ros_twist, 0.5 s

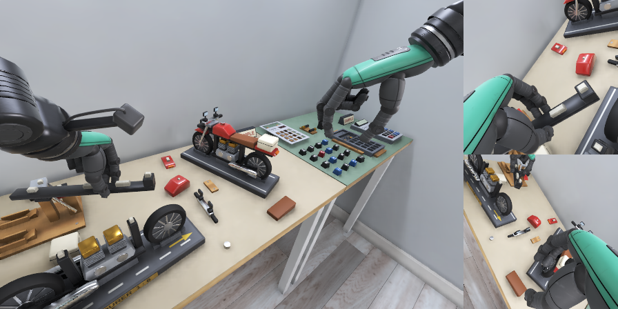R 466 -301 291, 0 1 -100, 57 82 0, 42, tips 15 18 124, 24 75 125, 6 75 125, -10 40 66, -21 39 59. L 546 114 164, 2 1 -100, -100 4 -2, 16, tips 15 -31 124, 24 -62 126, 6 -62 125, -10 -42 56, -22 -42 51. Base. Camera 215 -24 429, 81 -24 -54, -24 -97 7

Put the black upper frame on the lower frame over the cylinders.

right_twist: {linear: {x: 0.000, y: 0.000, z: 0.000}, angular: {x: 0.00, y: 0.00, z: 0.00}}
right_gripper: {position: 0.042}
right_thumb: {thumb_x: 0.000, thumb_y: 0.000, thumb_z: 0.000}
right_index: {index_x: 0.000, index_y: 0.000, index_z: 0.000}
right_middle: {middle_x: 0.000, middle_y: 0.000, middle_z: 0.000}
right_ring: {ring_x: 0.000, ring_y: 0.000, ring_z: 0.000}
right_little: {little_x: 0.000, little_y: 0.000, little_z: 0.000}
left_twist: {linear: {x: -0.131, y: 0.013, z: -0.010}, angular: {x: -0.01, y: -0.01, z: 0.92}}
left_gripper: {position: 0.001}
left_thumb: {thumb_x: 0.000, thumb_y: 0.000, thumb_z: 0.000}
left_index: {index_x: 0.000, index_y: 0.000, index_z: 0.000}
left_middle: {middle_x: 0.000, middle_y: 0.000, middle_z: 0.000}
left_ring: {ring_x: 0.000, ring_y: 0.000, ring_z: 0.000}
left_little: {little_x: 0.000, little_y: 0.000, little_z: 0.000}
cmd_vel: {linear: {x: 0.000, y: 0.000}, angular: {z: 0.000}}
